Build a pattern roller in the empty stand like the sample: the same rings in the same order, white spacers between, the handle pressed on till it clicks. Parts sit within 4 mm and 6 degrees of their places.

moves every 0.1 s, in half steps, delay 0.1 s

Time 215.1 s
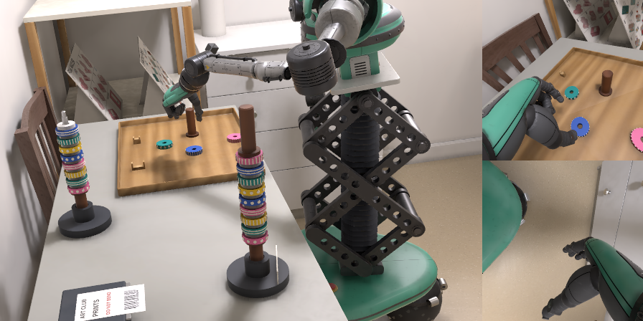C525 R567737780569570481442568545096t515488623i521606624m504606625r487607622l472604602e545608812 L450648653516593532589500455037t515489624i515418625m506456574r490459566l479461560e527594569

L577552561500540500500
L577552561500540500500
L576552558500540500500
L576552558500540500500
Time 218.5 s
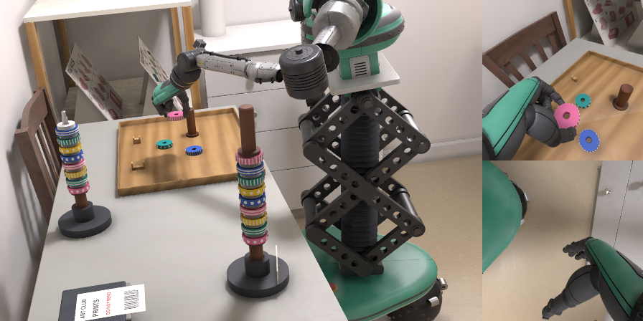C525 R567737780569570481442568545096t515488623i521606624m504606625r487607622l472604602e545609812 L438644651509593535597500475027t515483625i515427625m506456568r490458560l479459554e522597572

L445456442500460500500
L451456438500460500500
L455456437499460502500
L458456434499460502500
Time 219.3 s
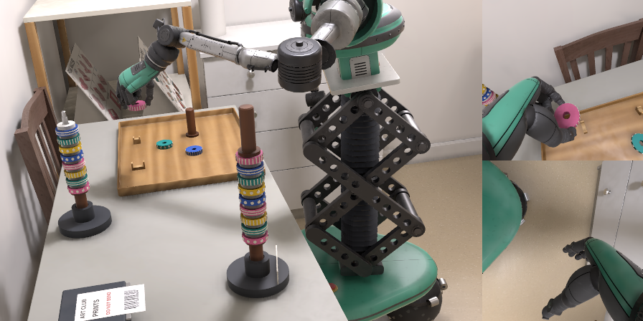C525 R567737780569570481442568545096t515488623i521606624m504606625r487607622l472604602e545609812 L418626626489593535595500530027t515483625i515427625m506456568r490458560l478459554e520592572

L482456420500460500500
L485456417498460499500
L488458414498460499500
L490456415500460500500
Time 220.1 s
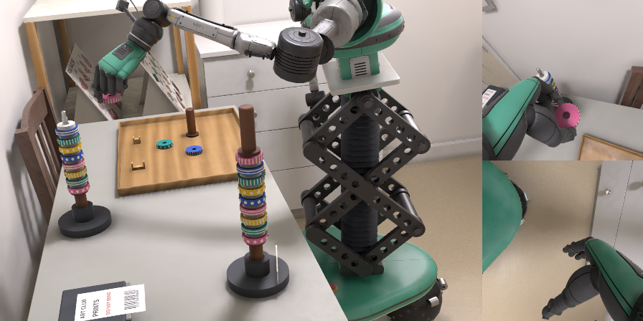C525 R567737780569570481442568545096t515488623i521606624m504606625r487607622l472604602e545609812 L411609591472593524564500577027t515483625i515427625m506456568r490458560l478459554e519587571

L484460407498462499500e475482513
L473468403498468499500
L464478404500476500500t499493499i501506499
L463492421500486500500i501507499m500500499r499500499
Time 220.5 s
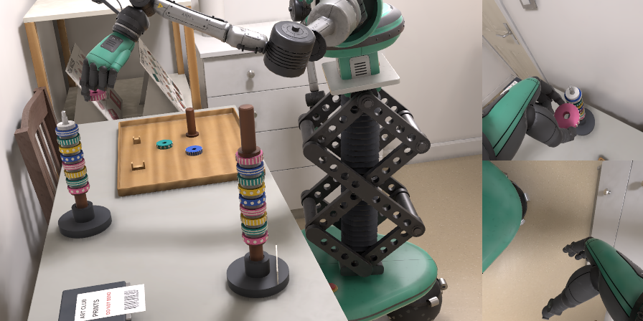C525 R567737780568570481442568545096t515488623i521606624m504606625r487607622l472604602e545608812 L407601572468593515543500591027t515483625i515427625m506456568r490458560l478459554e514584574

L468498443t500492499l500500499
L480500470i501508499m500500498r500499498
Lt501492499m500500498r500499498l500500498
Lt501493499i501507499
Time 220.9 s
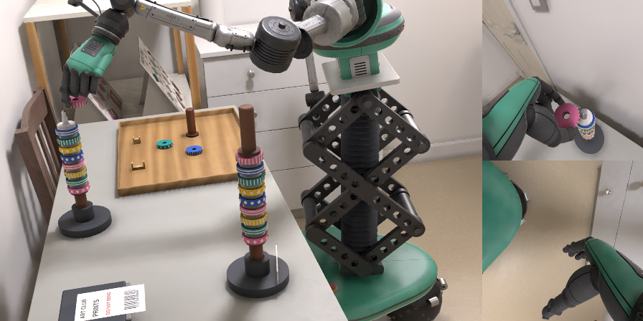C525 R567737780569570481442568545096t515488623i521606624m504606625r487607622l472604602e545609812 L401600559467593514537499593027t515483625i515427625m506456567r490458559l478459554e508582578

Lt501495499i501505499m500500501l501500500
Lt500495499r500501501l501500501
L489502503m500500502r500501502l501500502
L470504507
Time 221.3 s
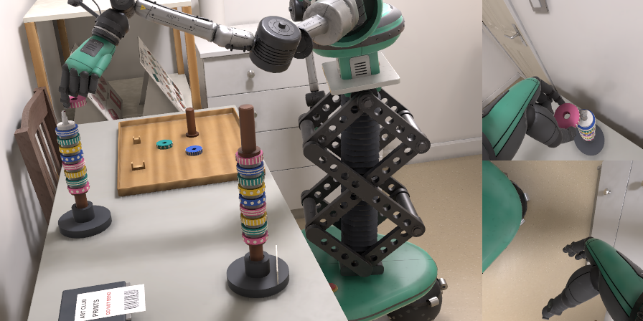C525 R567737780569570481442568545096t515488623i521606624m504606625r487607622l472604602e545609812 L401600559467593513537500593027t515483624i515427625m506456566r490458558l479459553e508583578

L458506512
L460508512t500494499
L474512508t500493499i500506499
L489520503t500492499i500507499m500500499r500500499l500500499
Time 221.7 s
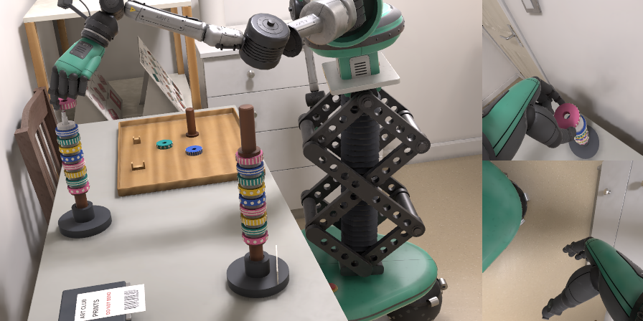C525 R567737780569570481442568545096t515488623i521606624m504606625r487607622l472604602e545609812 L394601561467593514537500593027t515483624i515427625m506456567r490458560l479459554e501582584

L498526499i501508499
L501536498m500500498r500499498l500500498
L500538500
L500534500
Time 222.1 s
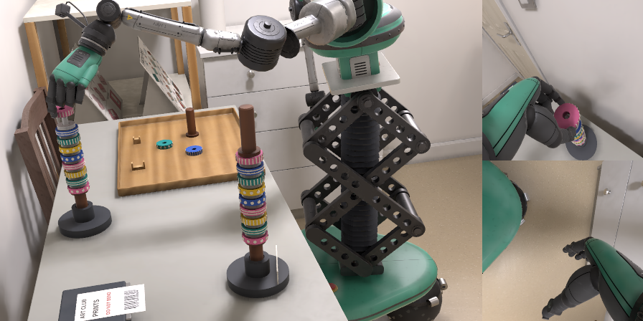C525 R567737780569570481442568545096t515488623i521606624m504606625r487607622l472604602e545609812 L393606561467593513537500593027t515483624i515427625m506456566r490458559l478459553e501584585

L500524500
hold
hold
hold
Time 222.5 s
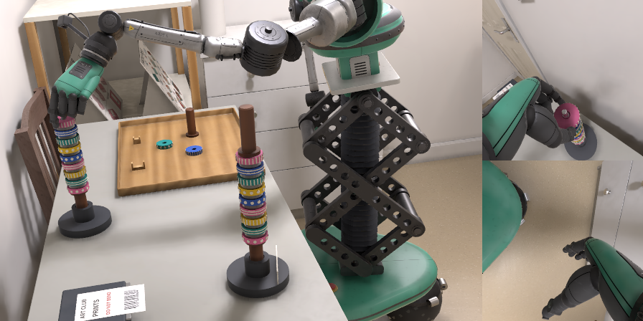C525 R567737780569570481442568545096t515488623i521606624m504606625r487607622l472604602e545609812 L393611561466593513537500593027t515483624i515427625m506456565r490458558l478459552e502586584

hold
Lt501494499i500505499
Lt500498500i500502500
Lt500501500i500499500
Lt499502500i500499500
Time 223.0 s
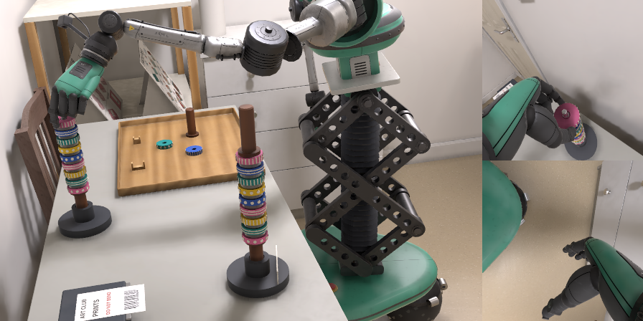C525 R567737780569570481442568545096t515488623i521606624m504606625r487607622l472604602e545609812 L393611561467593513537500593027t516484624i515427626m506456565r490458558l478459552e502586584

Li500498500
Lt500503500i500497500
Lt500506500i500492500m500500502r500501502l500500501
Lt500507500i500491500m500501505r500501504l500500503
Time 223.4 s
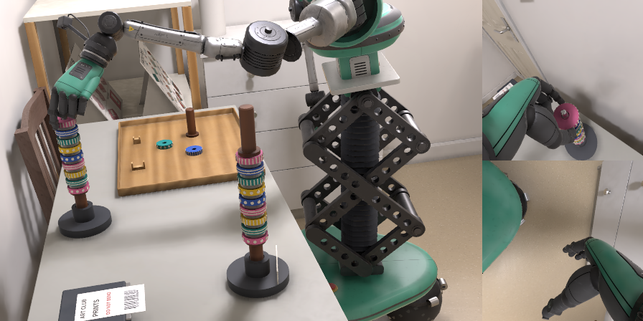C525 R567737780569570481442568545096t515488623i521606624m504606625r487607622l472604602e545609812 L392612561467593513537500593031t515486624i515424626m506456565r490458558l478459552e502586584

Lt500504500m500500506l500501503
Lt500501500m500500506r500500504
L507500498m500500504r500500502l500500502
L528496490m500500503r500500502l500500502
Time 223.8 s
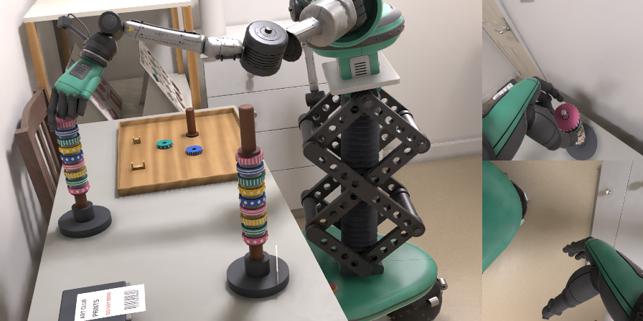C525 R567737780569570481442568545096t515488623i521606624m504606625r487607622l472604602e545609812 L393612561467593513537500593040t515491624i515416626m506456572r490459563l478460555e502586584

L554494482r500500502e553500452
L576494485l500500502
L583500504500504500500
L570510542500510500500r500501501
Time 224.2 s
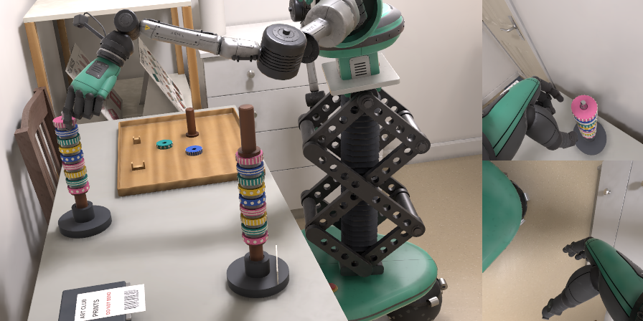C525 R567737780569570481442568545096t515488623i521606624m504606625r487607622l472604602e545609812 L404611559466593513537500593040t515491624i515416626m506456574r490459565l478460558e511586576

L555522577500512500500l501500501
L540532603502514501500r500501501
L533534612502516501500
L532536614502516501500l500501501
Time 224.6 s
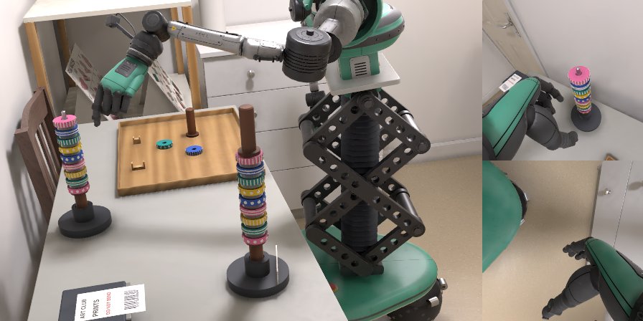C525 R567737780569570481442568545096t515488623i521606624m504606625r487607622l472604602e545609812 L415616575467593516544501590040t515491624i515416626m506456574r490460566l479460559e524587569

L532534614502516501500
L532534614503516499500e500502500
L530534613503516499500e495504503
L531534611502516501500e489514507
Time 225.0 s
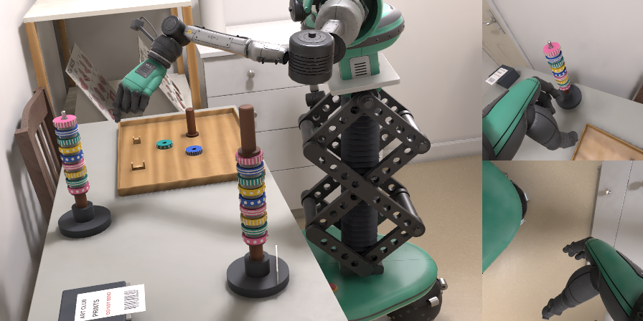C525 R567737780569570481442568545096t515488623i521606624m504606625r487607622l472604602e545609812 L421623597468593520554500584040t515491624i515416626m506456574r490460566l478461560e526588568

L533536612502516501500e483526513
L533534612500516500500e475526517
L531534611500514500500e470526520
L531534611502514501500
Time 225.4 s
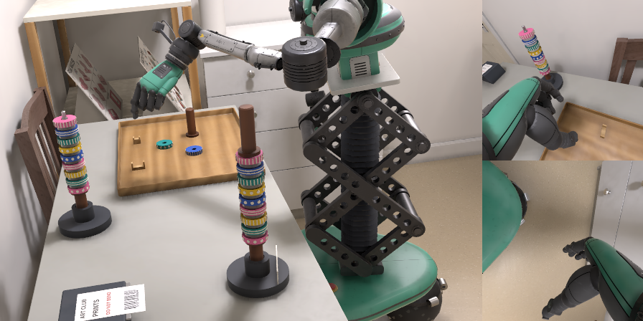C525 R567737780569570481442568545096t515488623i521606624m504606625r487607622l472604602e545609812 L428630620470592523562501578040t515491624i515416626m506456574r490460566l478461560e523592571

L531536611502516501500
L531534611502516501500
L531534611502514501500
L533534612502514501500e457538547
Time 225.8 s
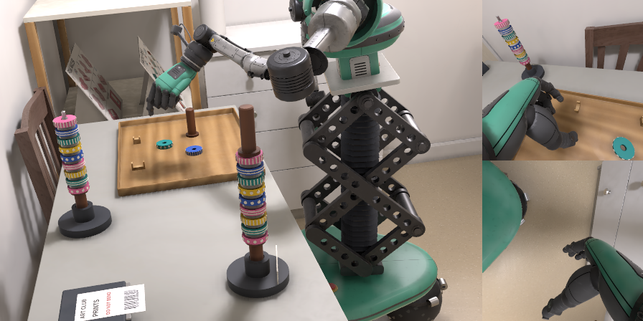C525 R567737780569570481442568545096t515488623i521606624m504606625r487607622l472604602e545609812 L435636643472592527570500571040t515491624i515416626m506456574r490460566l478461560e516599576

L533534612500516500500e456536551
L531534611500516500500e458536558
L531534611502516501500e461540563
L531534611502514501500e464538566
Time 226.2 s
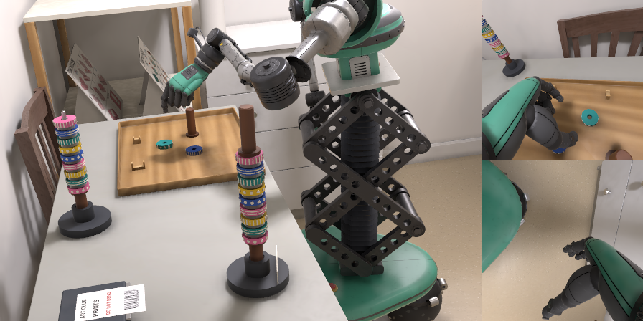C525 R567737780569570481442568545096t515488623i521606624m504606625r487607622l472604602e545609812 L441644666475592530577500563040t515491624i515416626m506456574r490460566l478461560e507607587

L529532604502514501500e468536567
L523524585502512501500e475526557
L518518561502508501500e484518541
L509510530500504500500
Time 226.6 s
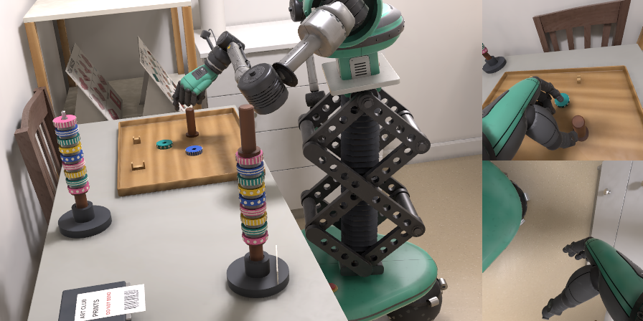C525 R567737780569570481442568545096t515488623i521606624m504606625r487607622l472604602e545609812 L447650685477591533583500556040t515491624i515416626m506456574r490460566l478461560e501614600

L503502509
hold
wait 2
L500504500t500499500
L502528501t500495500i500504500
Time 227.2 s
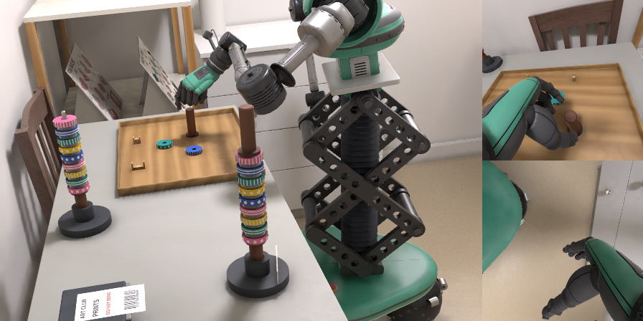C525 R567737780569570481442568545096t515488623i521606624m504606625r487607622l472604602e545609812 L448650688477591534583500555040t515491624i515416626m506456574r490460566l478461560e500615603

L502556501
L502574501t500495500i500505500
L499578502t500496500i500505500e516520503
L498570506i500505500e510516508
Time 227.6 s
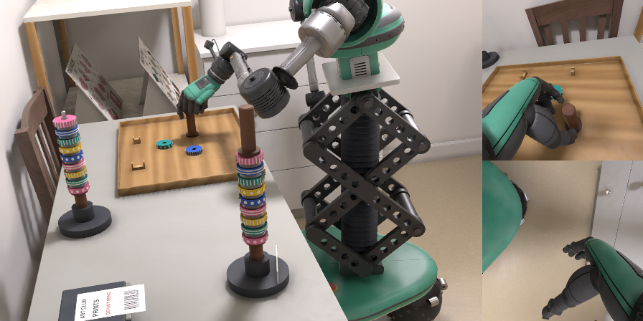C525 R567737780569570481442568545096t515488623i521606624m504606625r487607622l472604602e545609812 L448659688478592534583500555033t515486624i515420626m506456574r490460566l478461560e502618603

L495554509t500497500i500505500e505514512
L496532507t500496500i500505500
Lt500496500i500506500
Lt500496500i500506500
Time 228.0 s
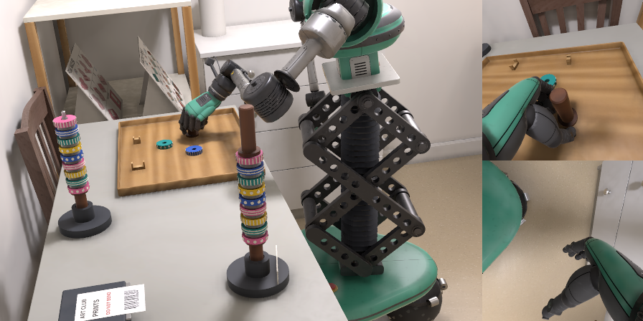C525 R567737780569570481442568545096t515488623i521606624m504606625r487607622l472604602e545609812 L447671689478591534583500555027t515483624i515426626m506456574r490460566l478461560e503621605

L500498500t500496500i500506500
Lt500496500i500506500
Lt500496500i500506500
Lt500496500i500506500
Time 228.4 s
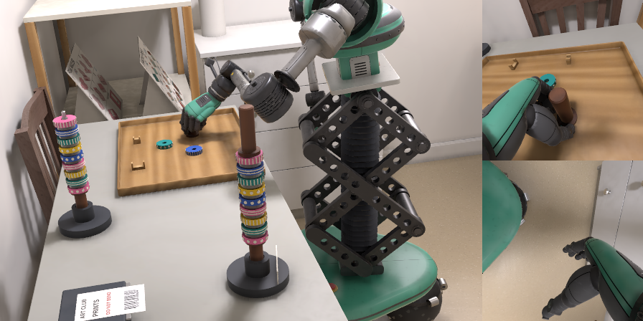C525 R567737780569570481442568545096t515488623i521606624m504606625r487607622l472604602e545609812 L447671689477591534583500555019t515478624i515433626m506456574r490460566l478461560e503621605

Lt500496500i501506500
Lt500496500i501507500
L500496500t500494499i501508498l501500499
L499476496t502480494i503520492m500500497r500500497l501500498
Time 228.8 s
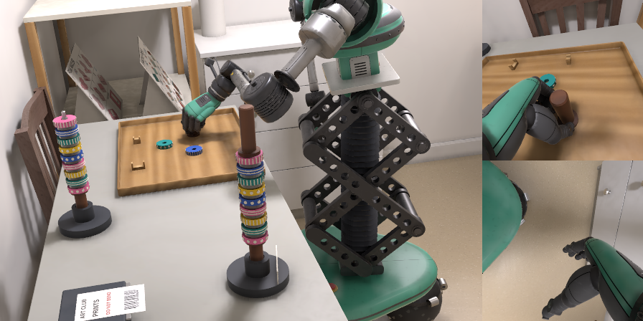C525 R567737780569570481442568545096t515488623i521606624m504606625r487607622l472604602e545609812 L447671689477591534583500555013t515475625i516438626m506456574r490460566l478461560e503621605

L496456486t503467487i505530484l501500497
L487440462500496500500t504465486i506532483m500500497r500500497
L478436438500490500500t504464486i506533483m500500497r500500497l501500497
L472436419500486500500t504465486m500500497r500500497e509460446
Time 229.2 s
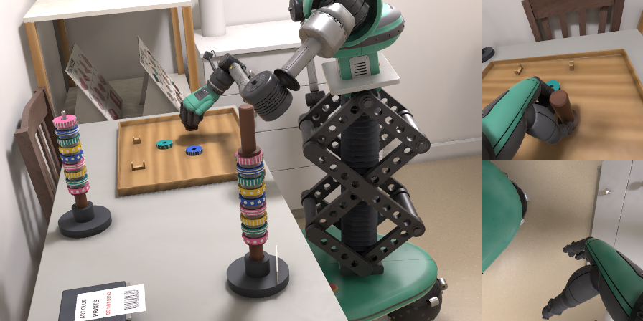C525 R567737780569570481442568545096t515488623i521606624m504606625r487607622l472604602e545609812 L446664686477591534583500556011t515474624i517440625m507456571r490460563l479461557e503619602

L470442410500486500500m500500497r500500497l501500498e513456441
L468444405500486500500m500500497r500500497l500500498e519456441
L468446405500486500500e524460447
L467444407500486500500m500500497r500499497l500500498e524460451
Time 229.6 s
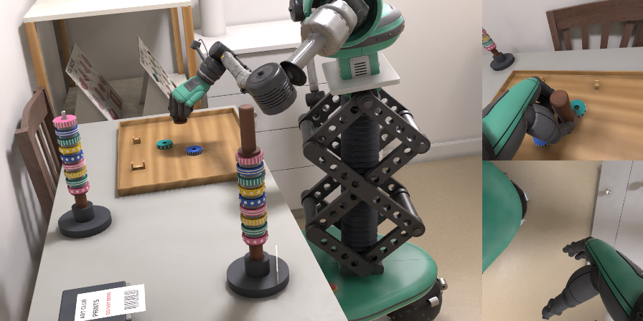C525 R567737780569570481442568545096t515488623i521606624m504606625r487607622l472604602e545609812 L440652669474591531577500564011t515473624i516440625m507456568r491460560l480461554e506611591

L467446407500486500500e525462456
L468446405500486500500m500500497l500499499e526462458
L468446405500486500500e525462462
L468446405500486500500m500499498r499499499l500499499e526464466
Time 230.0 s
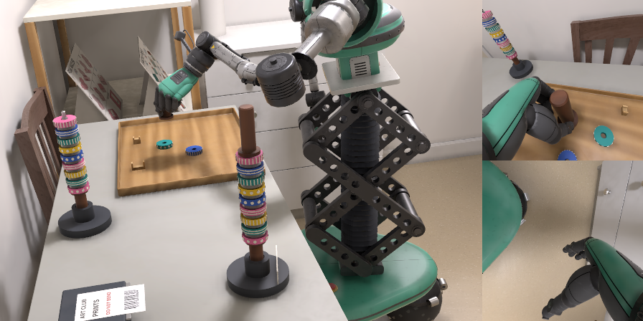C525 R567737780569570481442568545096t515488623i521606624m504606625r487607622l472604602e545609812 L433641650471591529570500571011t515473624i516440625m507456565r491459557l479461552e511603581

L467446407500486500500e524466472
L468446405500486500500e523466476
L470446406498484499500t505465486r500498499l500499499e519470479
L468446405500484500500e516474482
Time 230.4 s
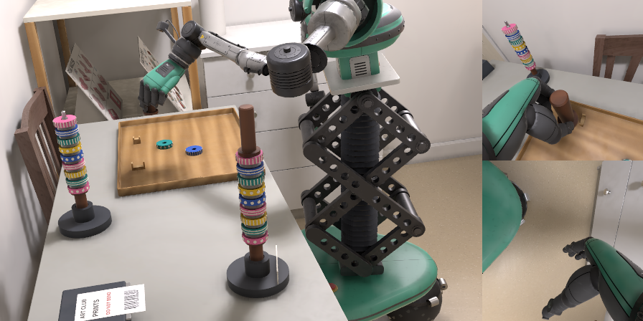C525 R567737780569570481442568545096t515488623i521606624m504606625r487607622l472604602e545608812 L426630630469591526563500578011t515473624i516440625m507455563r490459557l479460552e516596575

L467446407500486500500e513476487
L468446405500486500500e510476489
L467444407499486502500
L468448405499484502500
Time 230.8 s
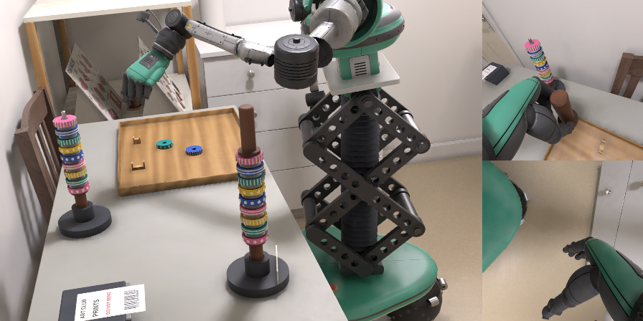C525 R567737780569570481442568545096t515488623i521606624m504606625r487607622l472604602e545608812 L419619611466591523555499584011t515473624i516440625m507455563r490457556l478459551e519590572

L467446407498486499500
L467444407498486499500
L467446407500486500500
L468450403499486502500
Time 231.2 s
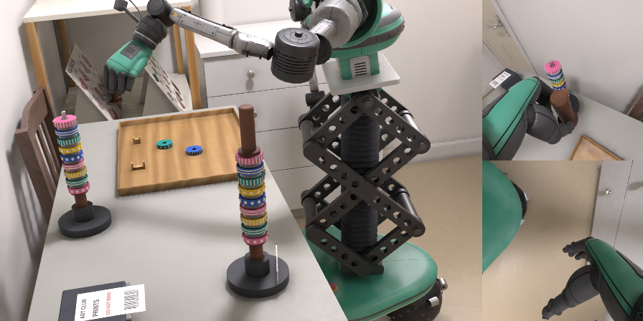C525 R567737780569570481442568545096t515488623i521606624m504606625r487607622l472604602e545609812 L412609592465592519546500589011t515473624i516440625m507455563r490457556l478459551e517587572

L468456403499486502500
L467466401499490502500
L466478403499492502500
L472490419e479486512
